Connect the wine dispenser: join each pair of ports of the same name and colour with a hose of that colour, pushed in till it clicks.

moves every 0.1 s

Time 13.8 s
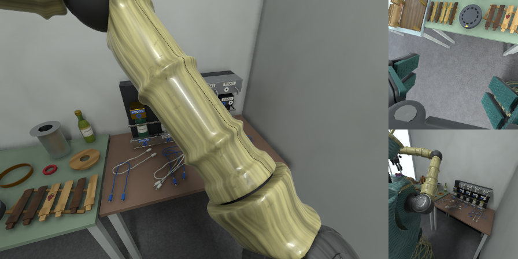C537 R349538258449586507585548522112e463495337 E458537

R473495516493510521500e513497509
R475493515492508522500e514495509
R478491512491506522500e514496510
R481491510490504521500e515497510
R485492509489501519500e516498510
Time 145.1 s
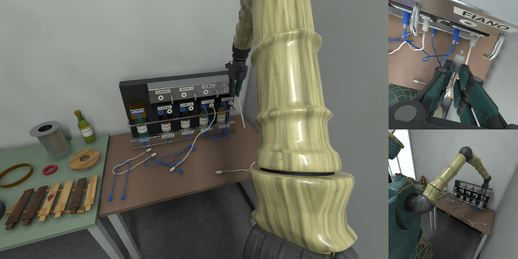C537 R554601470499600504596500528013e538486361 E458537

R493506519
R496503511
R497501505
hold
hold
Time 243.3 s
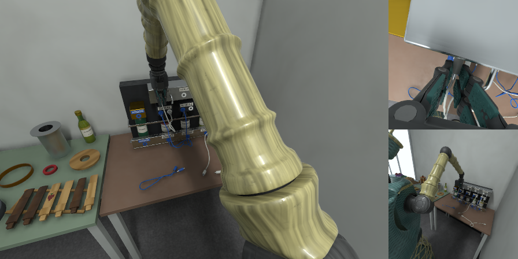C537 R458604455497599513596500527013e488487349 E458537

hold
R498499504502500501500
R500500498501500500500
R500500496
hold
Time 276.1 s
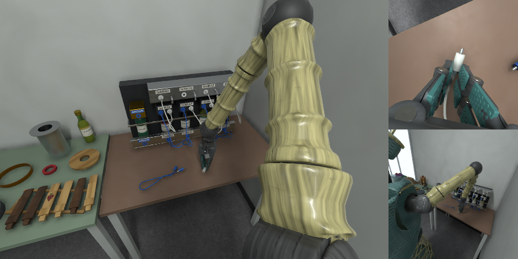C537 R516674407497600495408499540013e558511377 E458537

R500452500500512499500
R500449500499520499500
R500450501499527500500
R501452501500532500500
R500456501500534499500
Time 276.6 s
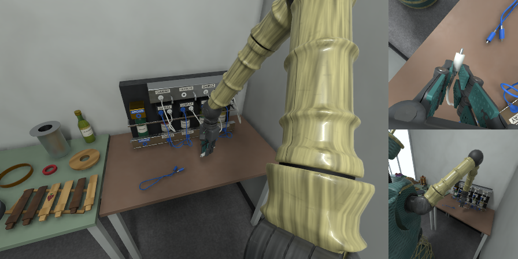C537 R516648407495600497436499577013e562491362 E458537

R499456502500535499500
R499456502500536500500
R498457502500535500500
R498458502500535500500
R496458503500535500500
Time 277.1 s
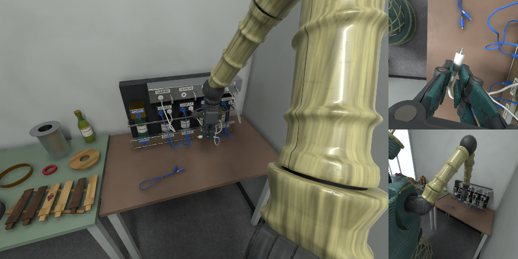C537 R515624409494600500499500600013e555473345 E458537

R494457504500535500500
R493458506500535499500
R491460509500534499500
R488462513500534500500
R486467518500535500500
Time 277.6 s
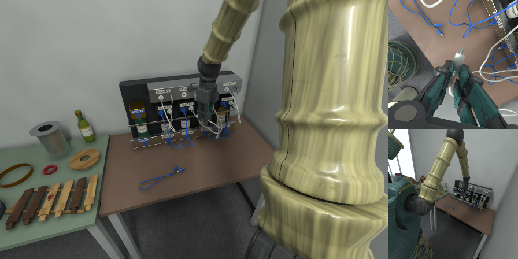C537 R511602414496600504561500579013e538462329 E458537

R483473525500535500500
R479482532500533500500
R476492538500531500500
R476502543500526500500
R477508546501519500500
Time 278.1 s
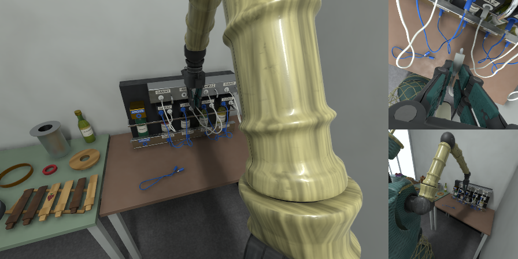C537 R499596434499600504594500534013e513467333 E458537

R480511546501512501500
R483511544
R488510537
R491508528
R494505519
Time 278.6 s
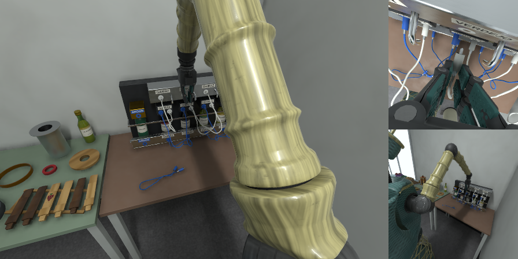C537 R491602454498600504596501527013e505480349 E458537

R497503511
R499501505
hold
hold
hold
hold
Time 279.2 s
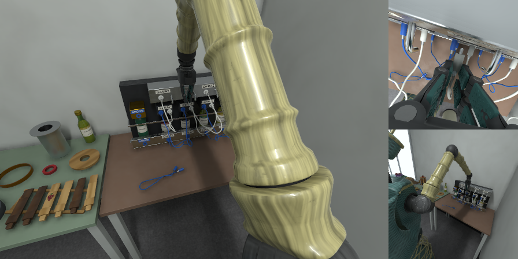C537 R491602457498600505596501527013e505483351 E458537

R497500503
R496500506500500499500
R496500508
R497499508
R498500507501500500500
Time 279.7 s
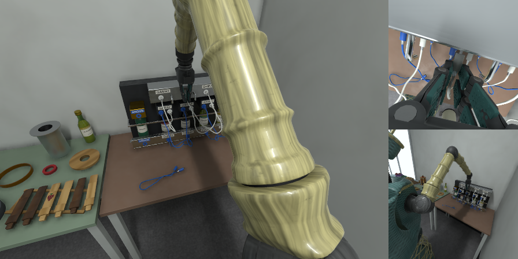C537 R489603460499600505596500527013e503485354 E458537

R498499507502500501500
R497499507
hold
hold
R498499506
R498499508
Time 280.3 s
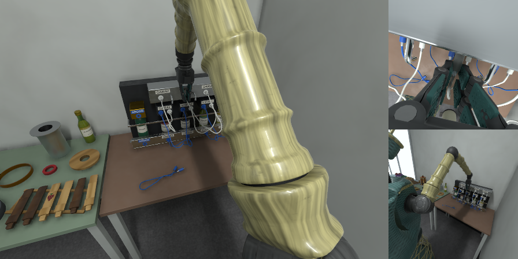C537 R489603461499600505596500527013e503486355 E458537

R497500511503500501500
R496500513
R496499511
hold
hold
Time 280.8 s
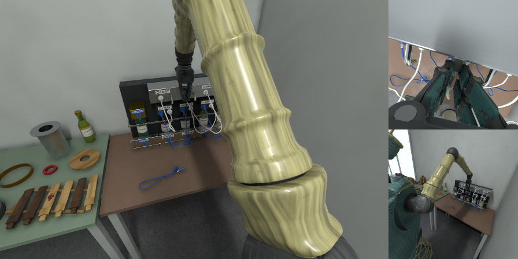C537 R489603463499600504596500527014e503487357 E458537

R499500504503500500500
R501500498502500500500
R501500496501500500500
hold
hold
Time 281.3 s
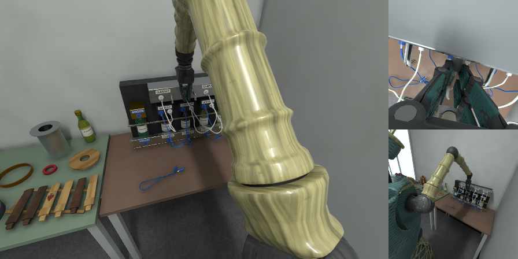C537 R489603461499600506596500526013e503486354 E458537

R500499497499499500510
hold
hold
hold
R501498495
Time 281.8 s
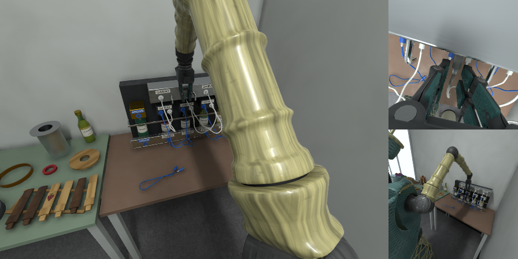C537 R489603461499600505596500527024e504486354 E458537

R504493486e499489488
R507487474
R509483462
R510485454500502500510
R511489450500505500500
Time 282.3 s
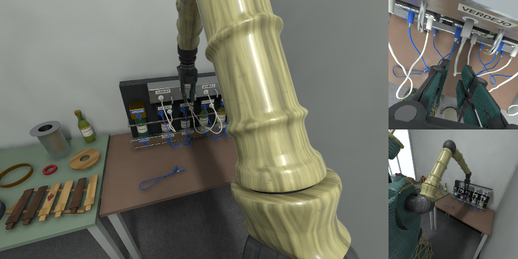C537 R493597446498600506596500526024e505474342 E458537

R508498448500511500500
R503507448500518500500
R498515450499524500500
R495520453499529499500
R493525457500531499500
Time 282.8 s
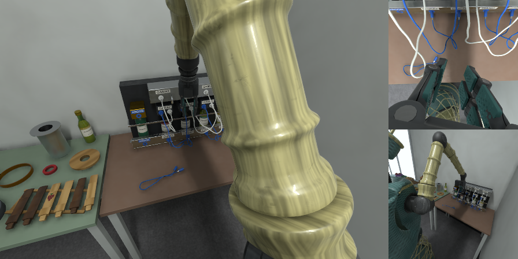C537 R494602418501600506599500490034e495466323 E458537

R492529460500532500500e456510480
R492533466500532500500
R492539474500532500500
R492544482500531500500
R492547489500532500500
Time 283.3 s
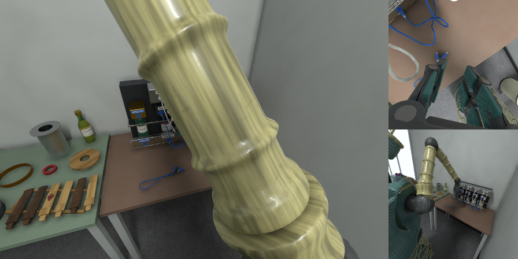C537 R490621402505600505576500434034e472476318 E458537

R492548495500532500500
R493549500500531500500
R494550504501530500500
R495550506501530500500e471546524
R495549507500526500500e475545524
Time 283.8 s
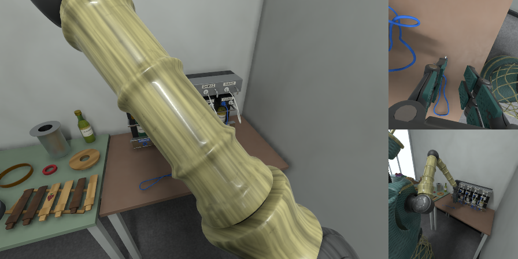C537 R486649402507600502525500403034e455498330 E458537

R496547508500519500500e485540525
R498541507501512500500e493531523
R499531505501506500500e498522518
R499520503e501513513
R499511500e502507508
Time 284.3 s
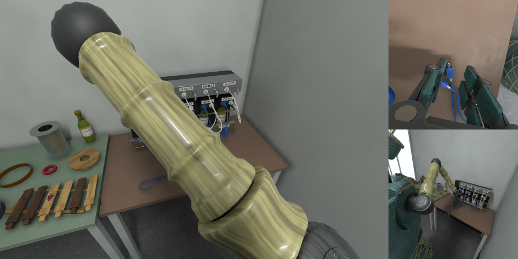C537 R485669406508600500504500400034e450514341 E458537

R499505500e501503504
R500501500500500500500e501501502
hold
R500499500
hold
R500501501500498500491
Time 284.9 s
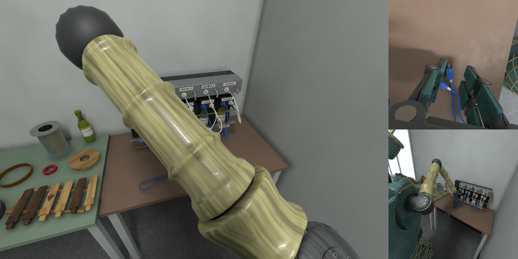C537 R485670406508600500504500400034e450515342 E458537

R501502504500495500500
R501504505500491500500
R502505504500488500500
R502507502500485500500
R502508501500482500500
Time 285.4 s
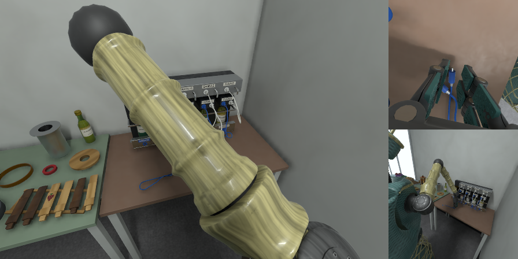C537 R486673408508600502523500403025e455514347 E458537

R502511501500484500500
R502515500500488500500
R501516500500492500500
R500515500
R500512499
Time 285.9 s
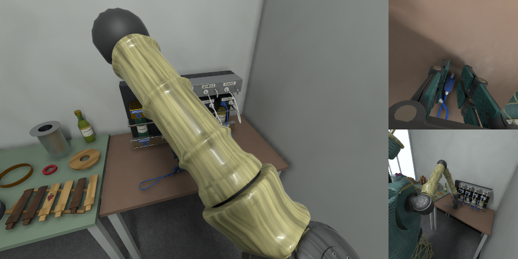C537 R486680408508600503542500409025e461517354 E458537

R500507499501500500500
R496503498
R489501495
R483500492
R479500490
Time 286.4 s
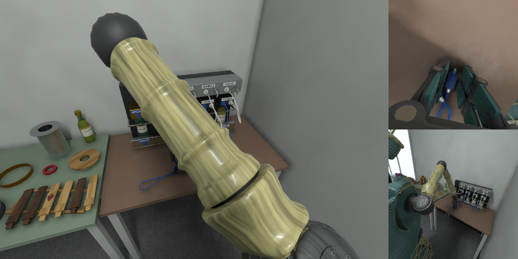C537 R482683406508600504542500409025e459518353 E458537

R480501490
R487501493
R493501497
R497501499
hold
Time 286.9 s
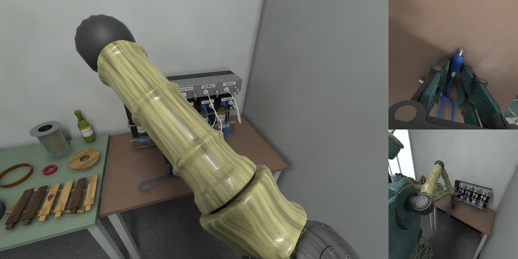C537 R476683403508600504542500409025e454519349 E458537

hold
R499498500
R500495500e496498495
R501495500e497498496
R501498500500499500500e501499500
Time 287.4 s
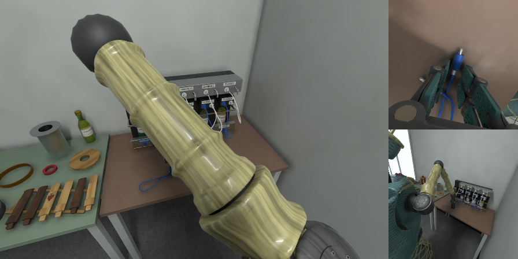C537 R476682403508600504542500409025e453518348 E458537

R501503500e502502503
R501506500e500504503
R500504500e501503503
Re501501501
hold
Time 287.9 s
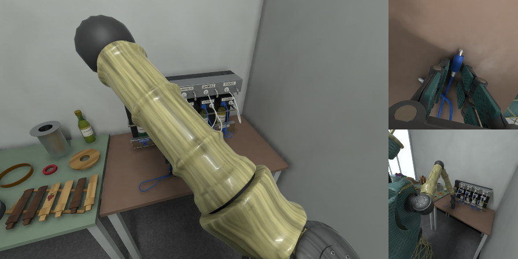C537 R476683403508600504543500410025e454519349 E458537

hold
R499500500501499497500
R499500499502499495500
R498500499502499496500
R499501499
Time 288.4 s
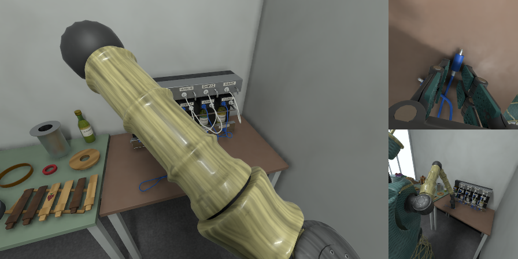C537 R476682403512599506544500410025e448521344 E458537

hold
hold
R501501500500500500475
hold
hold
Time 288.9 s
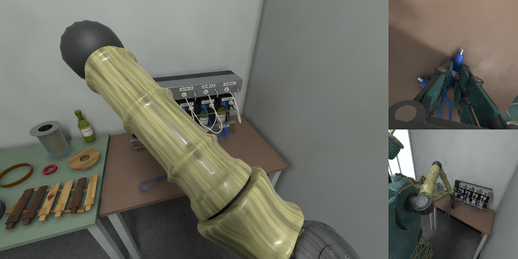C537 R476682403512599506544500410014e448521344 E458537

hold
R500495499
R500486499
R497473499500499500500
R493462496500496500500
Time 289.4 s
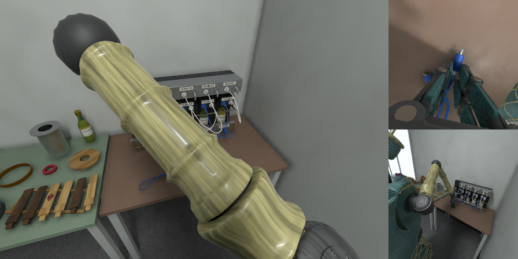C537 R476676403512599506545500411014e448516340 E458537

R487458491499490500500
R479460487498482500500
R471468486497476500500
R464477489497473499500
R460486494497472499500e504486489
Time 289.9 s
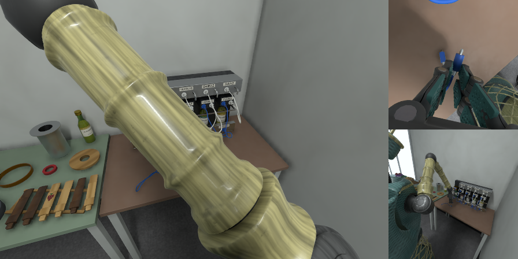C537 R463657397510599507573498432014e448501325 E458537

R458492499497472500500e507490499
R459497504497472500500e504498503
R460501509497472500500e500505507
R463507516498472499500e500511514
R469514523498471499500e502517524
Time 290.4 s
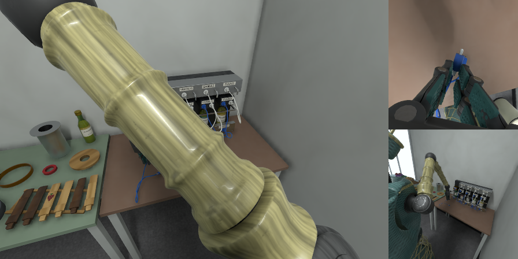C537 R441657401508599507598494479014e449502327 E458537

R478520530498472499500
R485524536498474499500
R489525540499478499500
R491525543500484500500
R491522543501491500500
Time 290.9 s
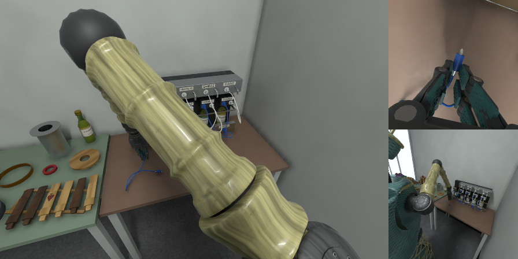C537 R432669421508600506597491524014e451518346 E458537

R491519541501496500500
R491515535
R493511527
R495506518
R497503510
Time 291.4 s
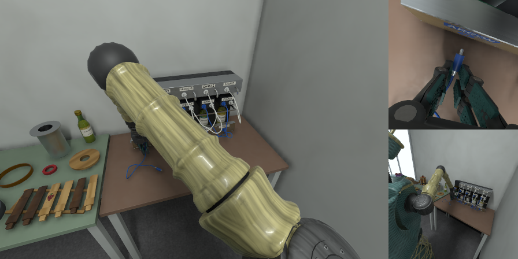C537 R428677438508599507596491527014e452533355 E458537

R499501505
hold
hold
hold
R498499504
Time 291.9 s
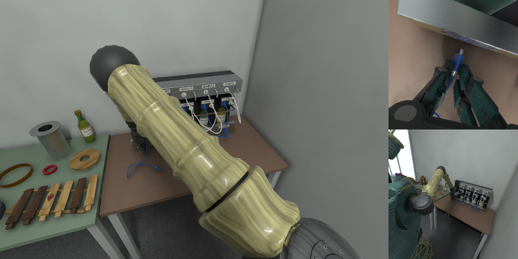C537 R428677439507599507596491527014e452534356 E458537

R496498508
R496499508
R498500507500500501500
R498499507501500501500
R498499508
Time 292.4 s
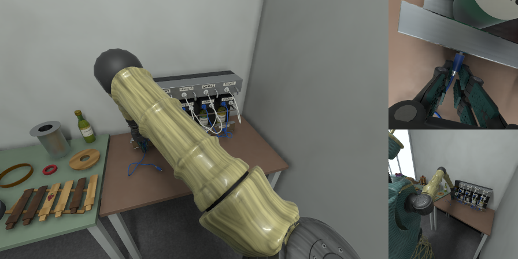C537 R426677443507600507596492527014e453536358 E458537

R497499507
R498499506
hold
hold
R498499507
R497499508503500501500
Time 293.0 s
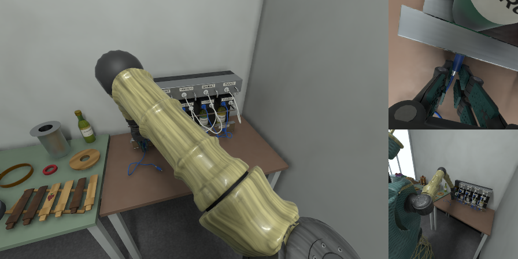C537 R426677444507600506596491527014e453537359 E458537

R496499512
R496499513
R496499512
hold
hold
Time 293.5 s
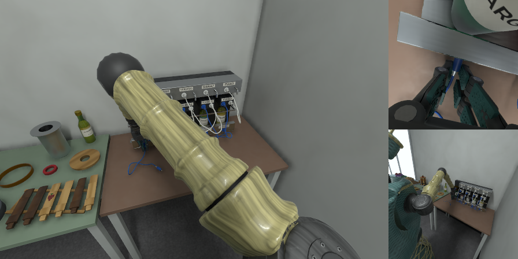C537 R425677445507600505596491527014e453539360 E458537

R499500504
R501500498503499501500
R501500497501500500500
hold
hold
